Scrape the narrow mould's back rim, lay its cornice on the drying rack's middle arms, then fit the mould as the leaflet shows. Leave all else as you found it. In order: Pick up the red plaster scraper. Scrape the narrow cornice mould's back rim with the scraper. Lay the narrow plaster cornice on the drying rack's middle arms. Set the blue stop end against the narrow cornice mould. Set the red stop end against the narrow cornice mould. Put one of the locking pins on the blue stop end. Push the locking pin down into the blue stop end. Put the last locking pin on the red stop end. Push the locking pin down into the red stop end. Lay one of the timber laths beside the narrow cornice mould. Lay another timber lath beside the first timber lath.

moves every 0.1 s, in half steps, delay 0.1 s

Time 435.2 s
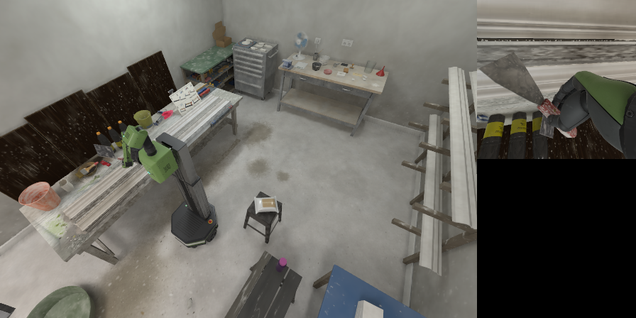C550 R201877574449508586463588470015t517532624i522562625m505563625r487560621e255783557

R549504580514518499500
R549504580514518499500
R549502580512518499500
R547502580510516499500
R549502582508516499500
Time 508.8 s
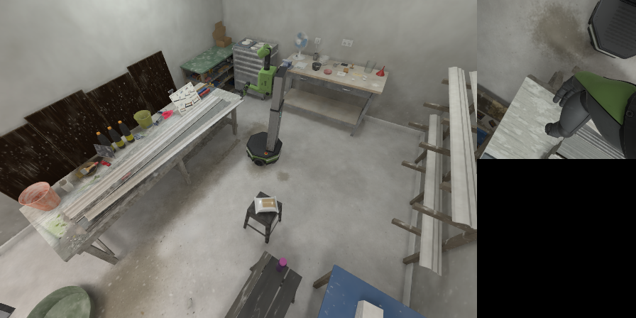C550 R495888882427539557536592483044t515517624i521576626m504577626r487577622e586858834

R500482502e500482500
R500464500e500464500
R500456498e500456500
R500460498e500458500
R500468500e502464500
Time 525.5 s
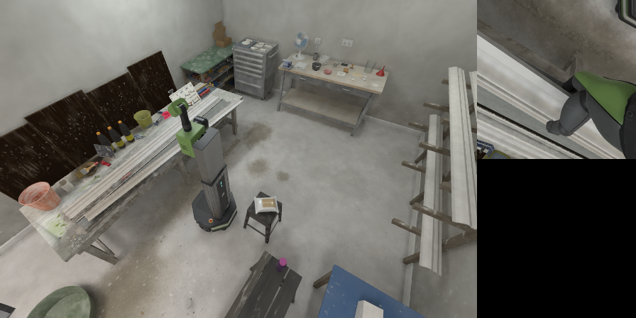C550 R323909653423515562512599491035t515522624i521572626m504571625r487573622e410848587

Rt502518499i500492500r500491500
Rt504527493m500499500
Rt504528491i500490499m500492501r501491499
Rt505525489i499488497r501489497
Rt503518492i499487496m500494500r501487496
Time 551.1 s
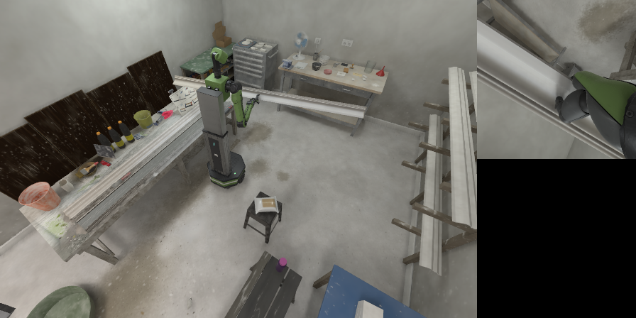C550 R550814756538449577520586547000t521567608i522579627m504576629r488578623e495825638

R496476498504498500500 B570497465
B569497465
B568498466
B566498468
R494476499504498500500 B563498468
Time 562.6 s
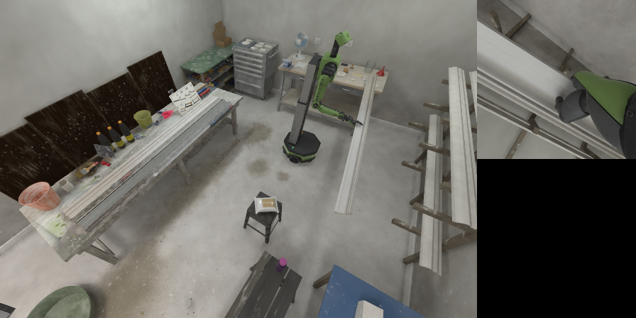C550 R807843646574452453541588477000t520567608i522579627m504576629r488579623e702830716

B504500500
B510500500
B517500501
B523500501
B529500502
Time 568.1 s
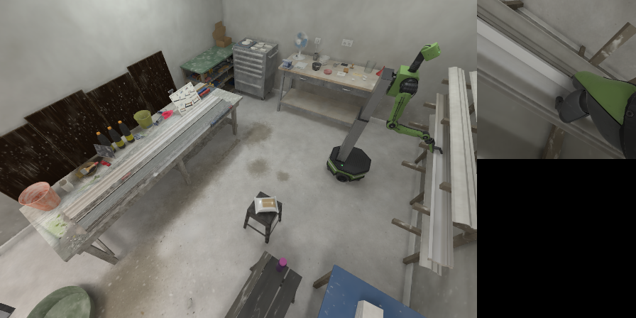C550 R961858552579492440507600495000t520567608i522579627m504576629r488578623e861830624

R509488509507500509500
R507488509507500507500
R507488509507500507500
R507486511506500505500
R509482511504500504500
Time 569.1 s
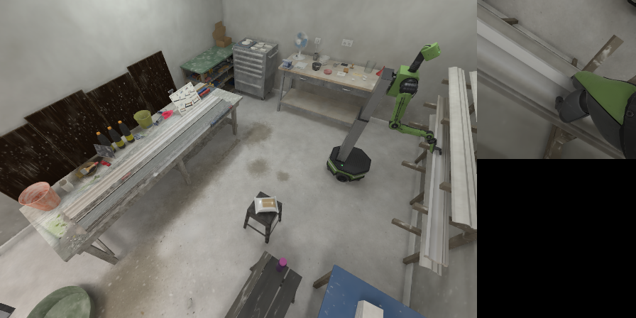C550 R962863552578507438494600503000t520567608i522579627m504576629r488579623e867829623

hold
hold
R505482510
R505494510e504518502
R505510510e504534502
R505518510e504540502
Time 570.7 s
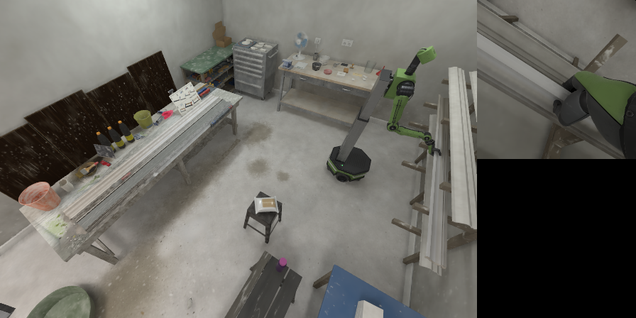C550 R962867553579504439496600501003t521558612i522576627m504575629r488576623e868837622

Rt499502498i500505499m500505499r500505500
Rt496480508i499506499m500506498r500509499
Rt494461511i499507499m500507497r500511499
Rt495456508i499501499m500502497r500506499
Rt496463503i499497499m500499498r500499499
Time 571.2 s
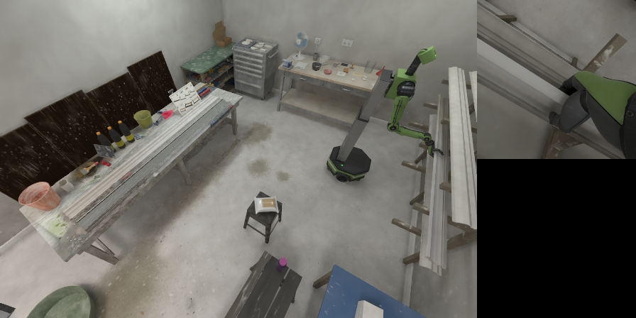C550 R963870553579505439495600502041t516529622i522585626m504584627r488589622e868837623

Rt498475499r500494499
Rt500497501i500498500r500493500
Rt501509501m500499500
Rt501512501
hold
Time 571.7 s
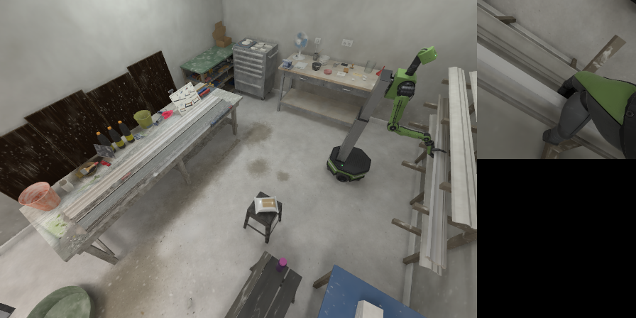C550 R963871553579506439495600502058t514508624i521581626m504582625r488582622e868837623

Rt501504500
R500500500500500500500
Rt501502500
hold
Rt500501500
R500504498
R500508496
R500508496
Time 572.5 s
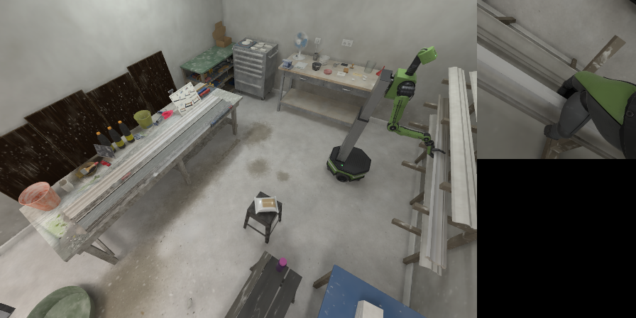C550 R963871553579506439494600502053t515514624i521581626m504581625r488581622e868837623

R500508496
hold
Rt501500500
hold
hold
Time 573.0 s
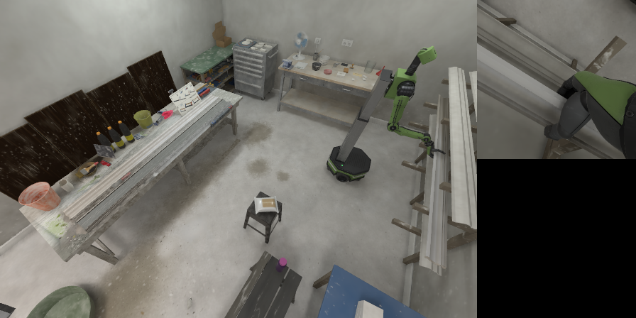C550 R962872552579506438494600502054t515512624i521581626m504581625r488581622e868837622

R500498502
R495486506
R481484516t500501501
R466488527
R470494525
hold
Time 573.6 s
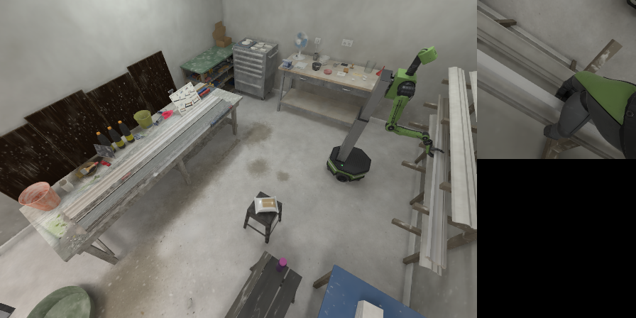C550 R958869555579506439494600503053t515513625i521581626m504581625r488581622e862838625

Rt500500499
R502502498500500500500
hold
B497500500
B489500500
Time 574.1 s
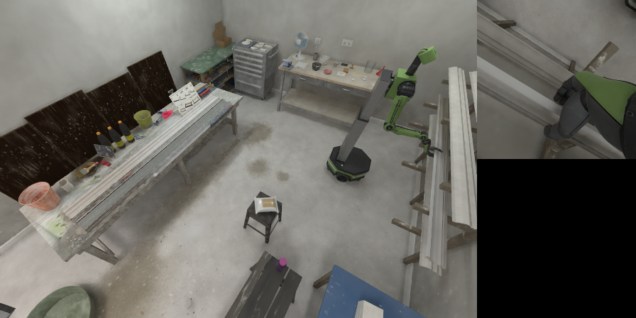C550 R956869556579506439494600502053t515513624i521581626m504581625r488581622e861838626

B479500500
B470500499
B461500499
B453500499
B446500499
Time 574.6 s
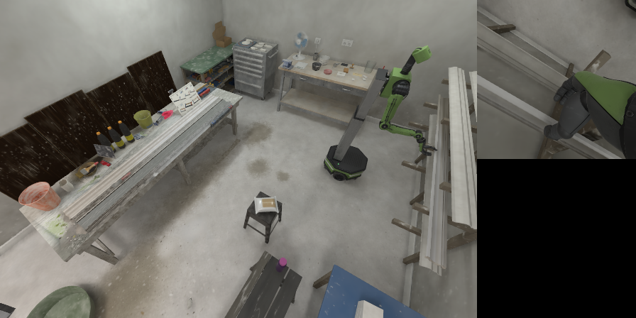C550 R945869563579506439494600502053t515513624i521581626m504581625r488581622e849838632

B440500499
B437500499
B434500499
B433500499
B433500499
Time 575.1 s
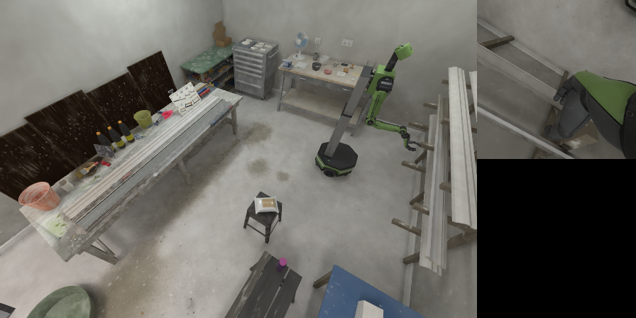C550 R916869580578506438494600502053t515513624i521581626m504581625r488581622e821838649

B434500498
B437500498
B441500499
B448500499
B455500499
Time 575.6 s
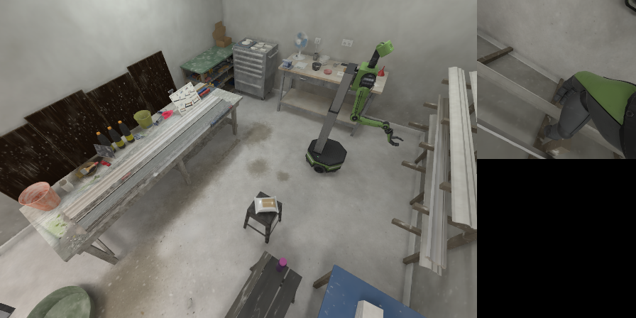C550 R885869598578506438495600502053t515513624i521581626m504581625r488581622e790838667

B463500500
B472500500
B482500500
B491500500
hold
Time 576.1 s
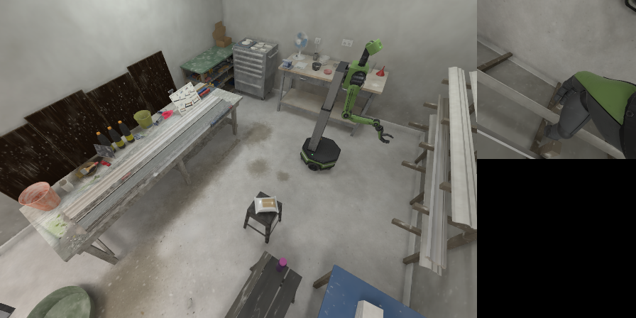C550 R869868607578506438495600502053t515513624i521581626m504581625r488581622e774838677

hold
hold
hold
hold
hold
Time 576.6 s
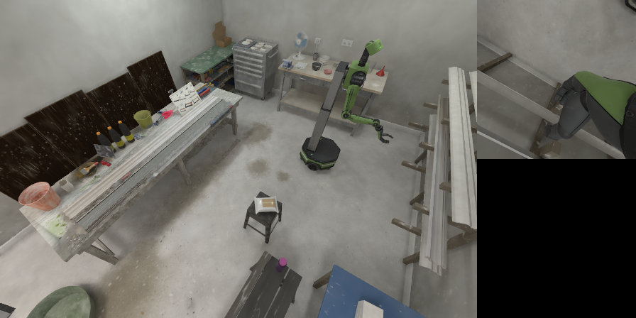C550 R869869607578506438494600502053t515513624i521581626m504581625r488581622e774838677

hold
R499490494509512493500t500505500i500495500m500495500r500495500
R497480486517522485500
R497476484521526482500i500495500m500495500r500495500
R495476486521526482500t499504500i500495500m500495500r500495500
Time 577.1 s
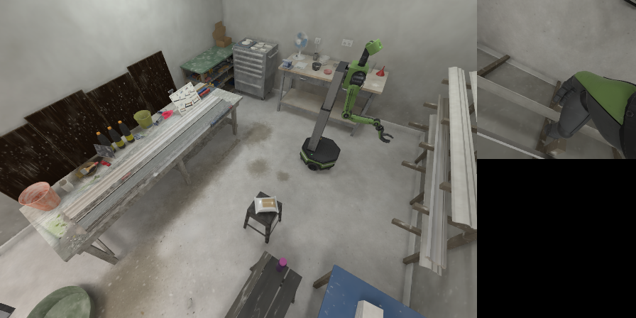C550 R868867605573506432500600509046t516517624i521577626m504577625r488578622e775838676

R495476486521526482500t499499500i500499500m500499500
R495476488521526482500t500508499i500494499m500498499r500498500
R495478488521526482500t500502500i500499500m500499500
R495478490520526480500t501508499i500494499m500497500
R495478490518526480500t500498500i500501500m500501500
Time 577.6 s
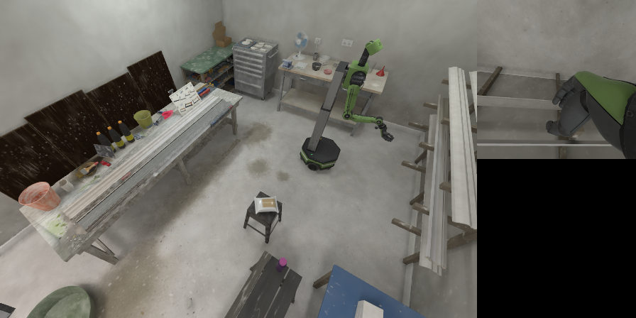C550 R866861601555510417522594526035t515522624i521571625m504573625r488573622e776837673

R493478493519526482500m500500501
R493478493521526482500m500501500
R495478492520526480500t500499501m500499500
R496480494518526480500
R494480497519526482500
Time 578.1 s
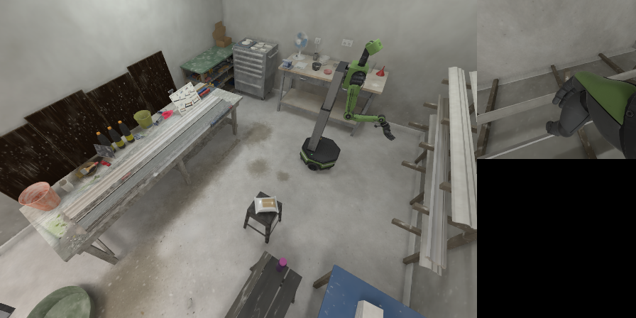C550 R864855599536519409546582535037t515521624i521572625m504573625r488573622e777836670

R494478497519526482500
R494478499518526480500
R494480499518526480500
R494480499518526480500
R496478498518526480500
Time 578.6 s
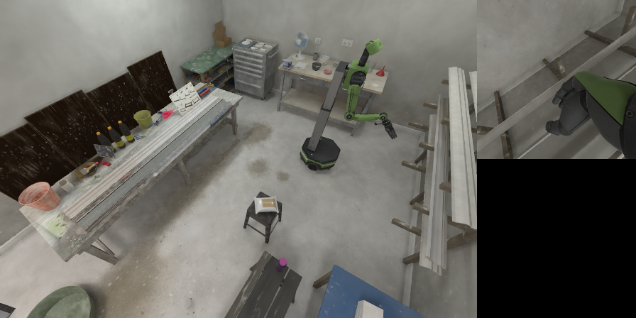C550 R862850598517532407568565535036t515521625i521572625m504572625r488573622e778835667

R496480500518526480500
R496480502518526480500
R494480502518526480500
R494478502518526480500
R496478502518526480500
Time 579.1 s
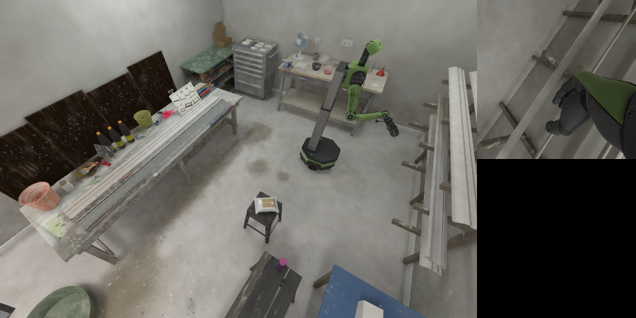C550 R860845598502547412586545525036t515521625i521572625m504572625r488573622e780834664

R496478502518526478500
R496478504516526479500
R496480504516526481500
R496478504518526480500
R499478506518526478500
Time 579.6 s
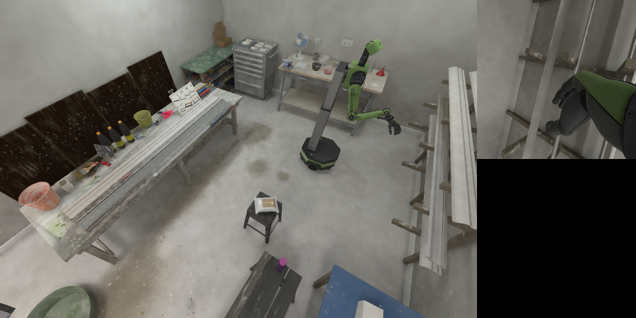C550 R858839600492562422597524509036t515521625i521572625m504572625r488573622e781833661

R499478506516526479500
R499478506516526479500
R497478506516526479500
R497478506516526479500
R499478506516526479500
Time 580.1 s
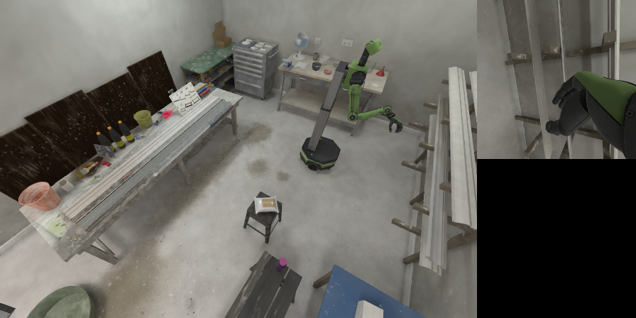C550 R857834602488576436599504486036t515521625i521572625m504572625r488573622e782831658

R499478506516526479500
R499476506516524479500
R499476506516526479500
R499476506516526479500
R499476506516524479500
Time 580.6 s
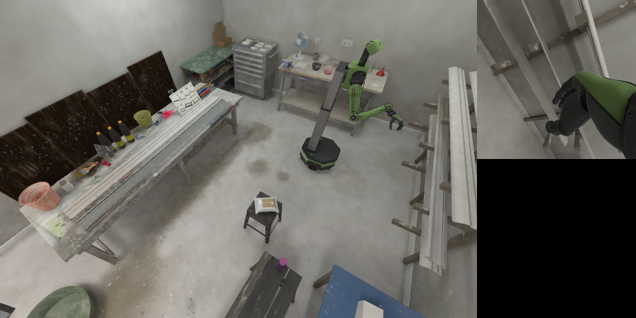C550 R857828604492588453592488462036t515521625i521572625m504572625r488573622e783830656

R499476506516526479500
R499476506516526479500
R499478506514524479500
R500488504509514487500
hold
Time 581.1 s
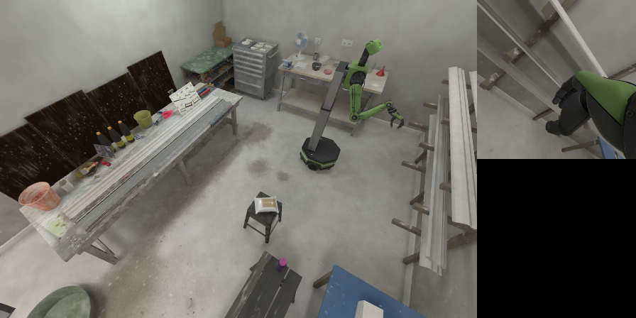C550 R857822607501595468576478439036t515521625i521572625m504572625r488573622e784828653

R500500500
hold
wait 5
R498502500
R498508500e498510500
R500518500e500520500
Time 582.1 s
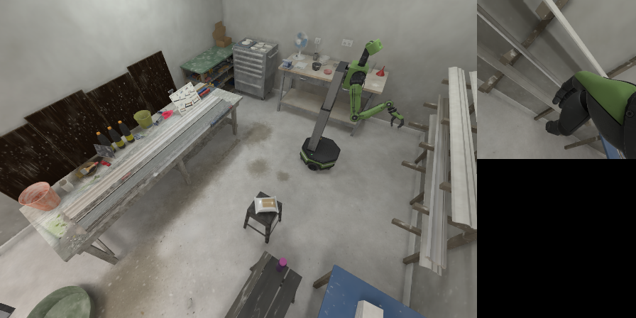C550 R857822607502595469575478437036t515521625i521572625m504572625r488573622e784828653

R500528500e502530500
R500536500e500538500
R500544500e498542502
R500552500e494544504
R500548502e496542502
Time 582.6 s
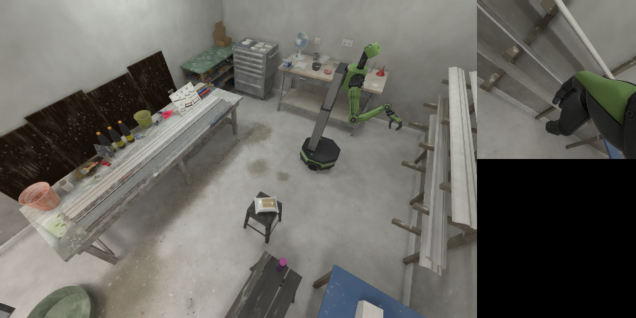C550 R857830607502595469575478437036t515521625i521572625m504572625r488573622e784837653

R500540502e500540500
R502538502e500540500
R502540500e500540500
R500538500e500540500
R500540500e500540500
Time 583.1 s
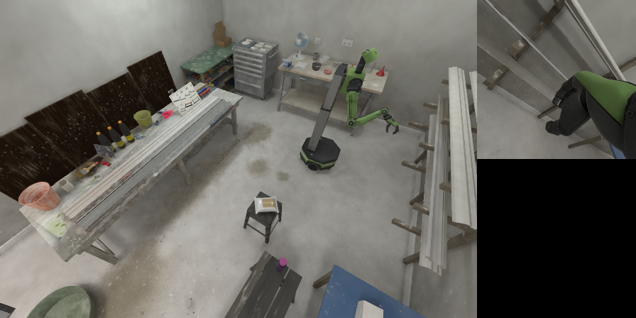C550 R857843607502595469575478437036t515521625i521572625m504572625r488573622e783848653

R500538500e500540500
R500540500e500540500
R500538500e500540500
R500540502e500540500
R500538502e500540500
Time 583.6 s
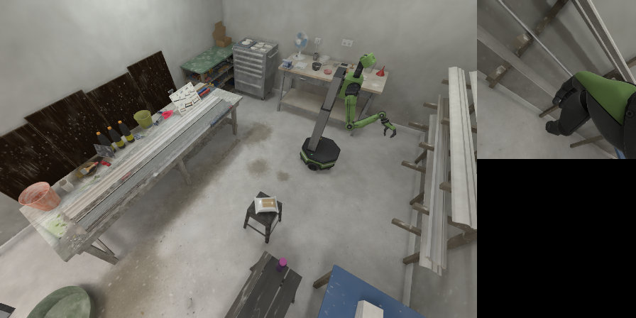C550 R857854607502595469575478437036t515521625i521572625m504572625r488573622e783859653

R500540500e500540500
R500540500e500540500
R500540500e500540500
R500540500e500540500
R500538500e502540500
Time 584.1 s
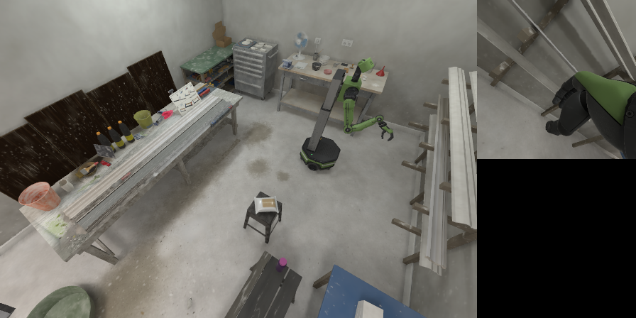C550 R857865607502595469575478437036t515521625i521572625m504572625r488573622e783870653

R500538500e500540500
R502538500e500540500
R500540502e500540500
R500536502e502540498
R500526500e508536495
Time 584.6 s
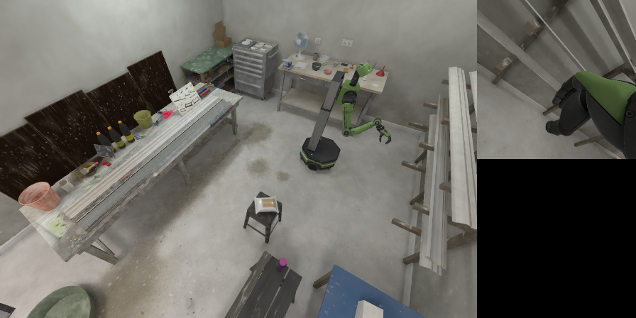C550 R857876607502595469575478437036t515521625i521572625m504572625r488573622e783881653

R502516500e506524496
R500508500e502510500
hold
hold
hold
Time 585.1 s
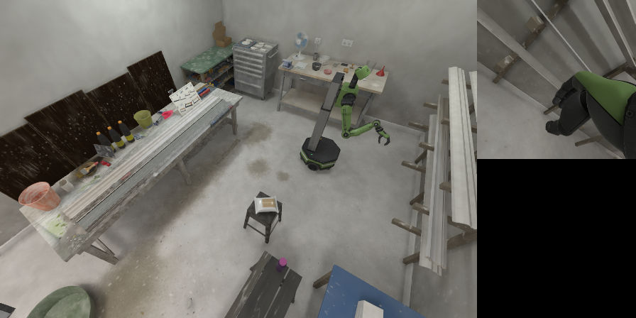C550 R857880607502595469575478437036t515521625i521572625m504572625r488573622e784887653

hold
R502502498
hold
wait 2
B499500500
B496500499
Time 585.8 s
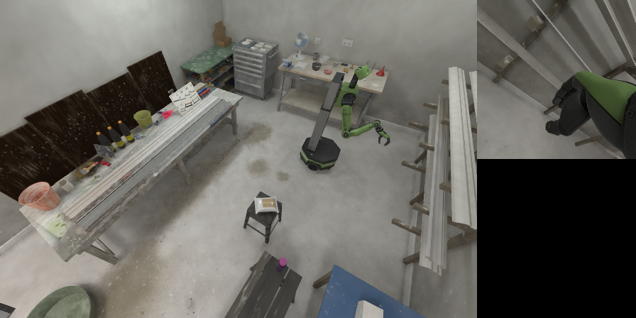C550 R857880607502595469575478437036t515521625i521572625m504572625r488573622e784886653

B493500498
B489500497
B485500495
B480500494
B476500493
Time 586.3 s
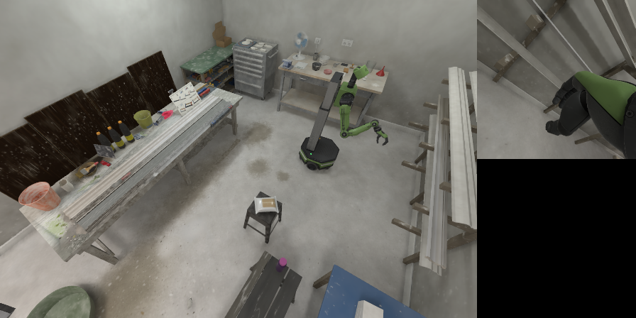C550 R852880608502595469574478437036t515521625i521572625m504572625r488573622e779886655

B473500493
B470500492
B466500491
B463500489
B459501488
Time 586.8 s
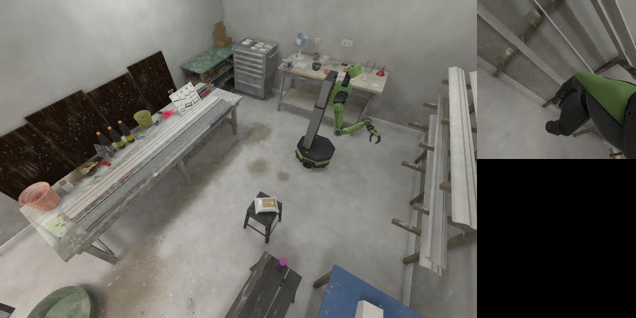C550 R835880615501595469572478434036t515521625i521572625m504572625r488573622e764886663

B456501488
B452501489
B450501488
B447501487
B444501487
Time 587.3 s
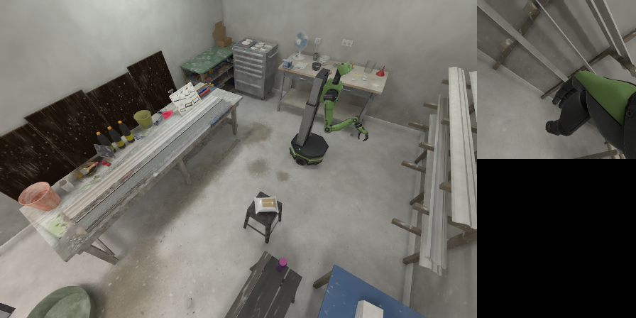C550 R808880625499595469569478431036t515521625i521572625m504572625r488573622e739886678

B441501486
B440501484
B437501484
B435501483
B433501483
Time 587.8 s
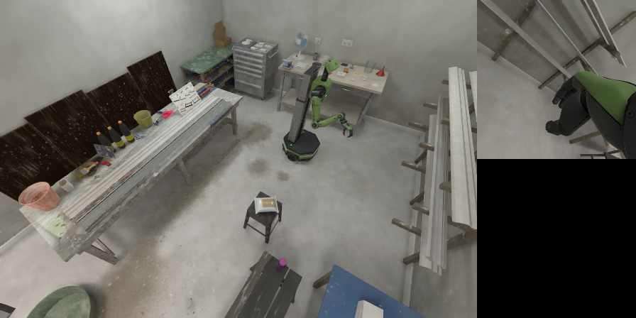C550 R774880642497595469565478427036t515521625i521572625m504572625r488573622e708886698

B431501482
B430501482
B429501481
B427501481
R498498500 B426501481
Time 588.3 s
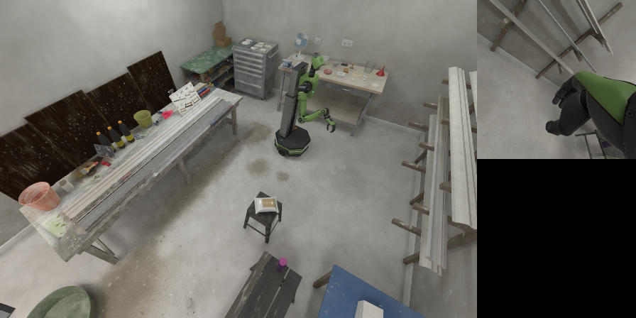C550 R735880663495595469560478423036t515521625i521572625m504572625r488573622e674886724

B426502480
B426502480
B425501482
R502500502 B425501482
B425502480
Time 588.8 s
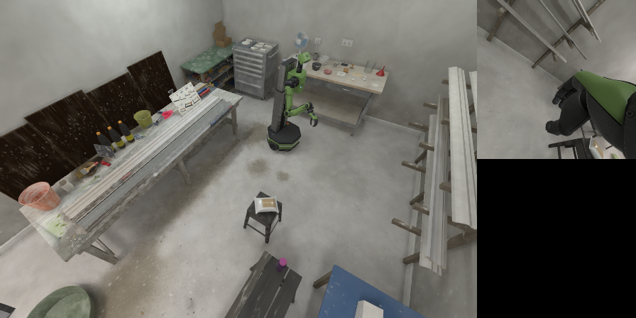C550 R695880690493595470554478419036t515521625i521572625m504572625r488573622e638886755

R498500500 B425502480
R498500500 B427501482
B427501482
B428502481
B429502481
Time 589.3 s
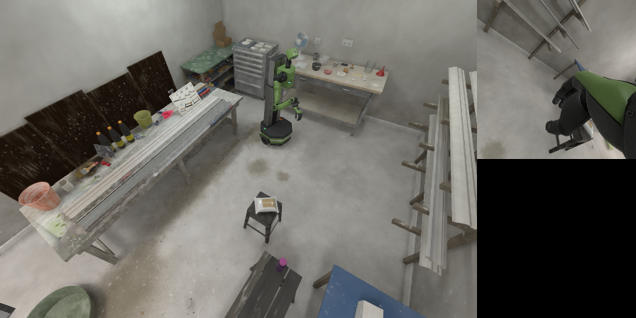C550 R657880719491595470547478415036t515521625i521572625m504572625r488573622e605886788

B431501483
R502500500 B432501484
R502500498500500500500 B433501483
R500498500 B435501483
B438501484
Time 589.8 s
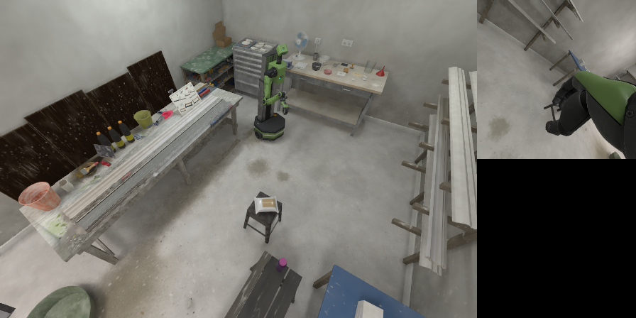C550 R624880748489595471541478412036t515521625i521572625m504572625r488573622e577886821

B440501484
B443501485
B445501486
B447501487
B451501488
